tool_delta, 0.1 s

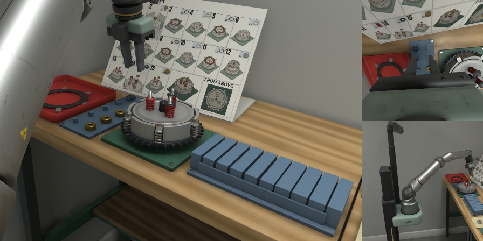R -98 262 866, 10 98 15, 83 0 -56, 30. Camera 372, 3 43 90, 100 -7 0

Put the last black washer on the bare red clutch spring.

R507477536500506499500
